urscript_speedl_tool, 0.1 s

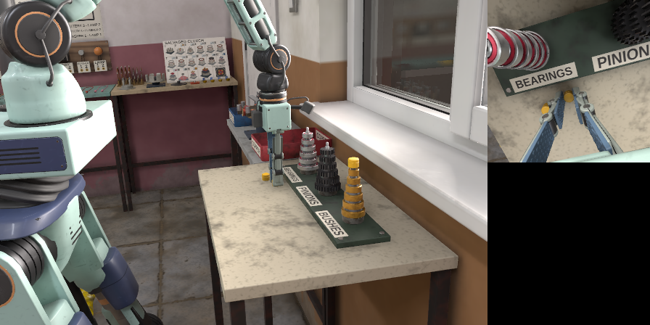R 56 381 1075, 0 100 0, 16 0 -99, 19. Base. Camera 1206, -2 30 95, 100 6 0

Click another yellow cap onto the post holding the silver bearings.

speedl(in_tool([0.009, -0.004, -0.110, 0.00, 0.00, 0.00]), a=5)
rq_move(240)
set_base([0.000, 0.000, 0.00])
